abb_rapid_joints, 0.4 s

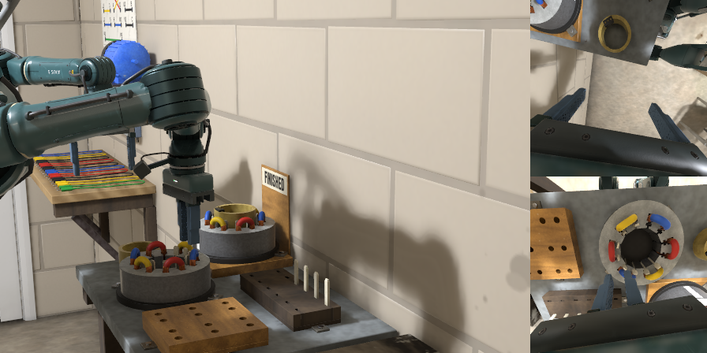R joints 105 28 -110 105 100 -74 63, 425 -86 970, 0 0 -100, -19 98 0, 20. L joints 118 69 -108 128 -78 90 -32, 348 269 1047, 2 1 -100, -100 0 -2, 110. Torso joints 416. Base. Camera -1 -1438 1367, 39 90 -20, 92 -40 -2
T_ROB_R: MoveAbsJ [104.8,28.1,-110.1,105.4,99.7,-74.3,62.5], vmax, fine, tool0;
T_ROB_R: g_MoveTo 20.0;
T_ROB_L: MoveAbsJ [117.9,68.5,-107.7,127.9,-78.1,90.5,-32.1], vmax, fine, tool0;
T_ROB_L: g_MoveTo 110.0;
Set_torso [416.0];
Set_base [0.0,0.0,0.0];

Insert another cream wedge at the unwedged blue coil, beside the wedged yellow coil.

T_ROB_R: MoveAbsJ [100.9,28.2,-109.6,86.1,100.7,-76.4,48.6], vmax, fine, tool0;
T_ROB_L: MoveAbsJ [117.9,68.5,-107.6,127.9,-78.0,90.6,-32.1], vmax, fine, tool0;
Set_base [-0.1,0.1,0.0];
